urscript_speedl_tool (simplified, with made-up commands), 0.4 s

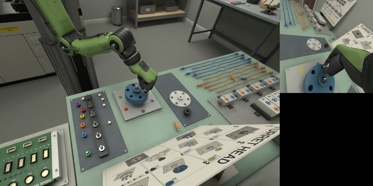R 48 421 411, 0 100 0, 90 0 -43, 1, tips 15 34 124, 16 56 125, 7 45 63, -10 42 56. Base. Camera 1365, 4 74 67, 100 -5 0

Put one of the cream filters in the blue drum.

speedl(in_tool([0.038, -0.034, -0.001, -0.02, -0.01, -0.14]), a=5)
rq_move(254)
set_thumb([0.000, 0.000, 0.000])
set_index([0.000, 0.000, 0.000])
set_middle([0.000, 0.000, 0.000])
set_ring([0.000, 0.000, 0.000])
set_base([0.000, 0.000, 0.000])
